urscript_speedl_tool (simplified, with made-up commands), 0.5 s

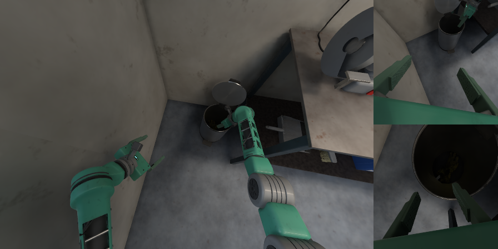R 255 829 336, -21 96 17, 79 7 61, 70. L -144 527 102, 36 76 55, 65 22 -73, 104. Base. Head 0 68. Camera 1254, 0 93 37, 100 0 0

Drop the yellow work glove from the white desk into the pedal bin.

right: speedl(in_tool([0.005, -0.093, -0.147, -0.17, 0.37, 0.09]), a=5)
right: rq_move(32)
left: speedl(in_tool([0.000, 0.000, 0.000, 0.00, 0.00, 0.00]), a=5)
left: rq_move(0)
set_base([0.000, 0.000, 0.000])
set_head([0.00, 0.00])
